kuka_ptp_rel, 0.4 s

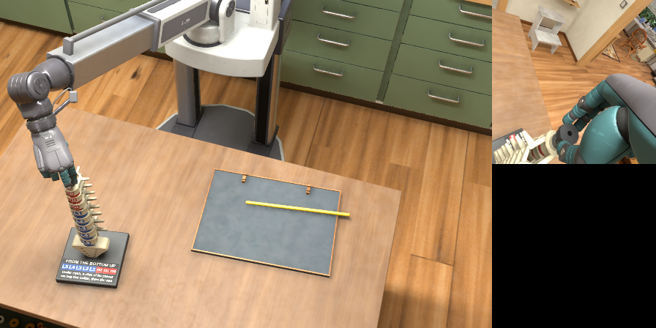R joints 11 111 319 29 -88 -49, 853 -57 391, -1 0 -100, 73 68 0, 20, tips 15 29 122, 24 63 123, 6 64 123, -8 28 64, -17 31 57. Torso joints 629. Base. Camera 1570 564 1615, -58 -15 -80, -29 96 3

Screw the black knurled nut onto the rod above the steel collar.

PTP_REL {A1 0.23, A2 0.50, A3 2.4, A4 0.08, A5 -0.53, A6 0.05}
GRIP(5.1)
SET_thumb({thumb_x -0.4, thumb_y -2.3, thumb_z 0.7})
SET_middle({middle_x 0.3, middle_y 1.3, middle_z 0.8})
